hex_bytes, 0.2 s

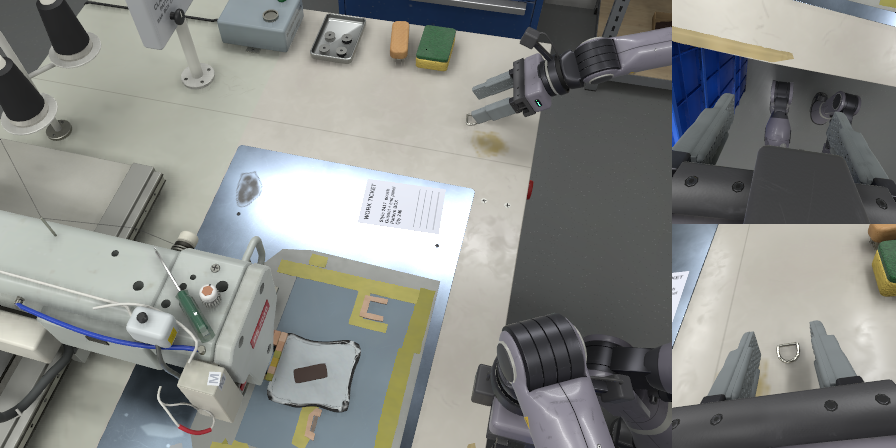R 208 889 827, -82 55 12, 14 0 99, 50. L 146 763 215, 0 100 0, 28 0 96, 94. Camera 936, -5 84 54, 100 7 0

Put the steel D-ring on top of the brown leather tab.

7F180F80180080080077D800800800800800800000
